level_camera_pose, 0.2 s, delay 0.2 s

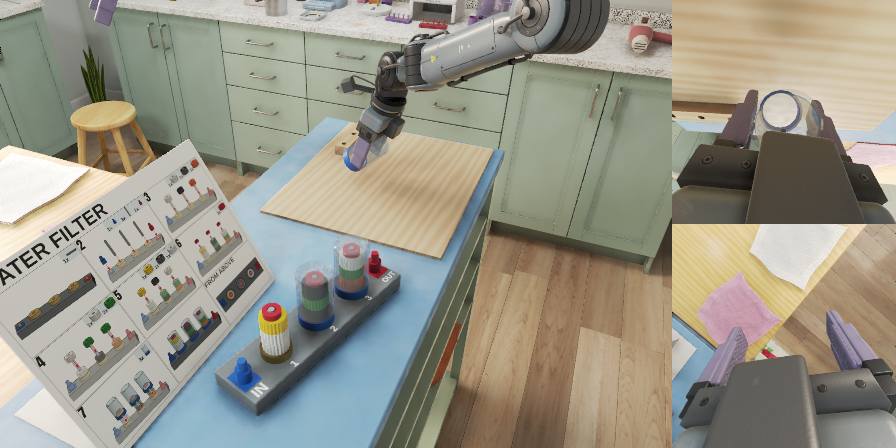R -470 286 1139, -44 88 -20, -42 0 91, 94. L 59 563 1050, -27 94 19, -57 0 -82, 58. Base. Camera 638, -1 58 82, 100 1 0
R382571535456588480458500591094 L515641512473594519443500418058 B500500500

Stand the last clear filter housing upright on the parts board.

L518640508494600503456500410045
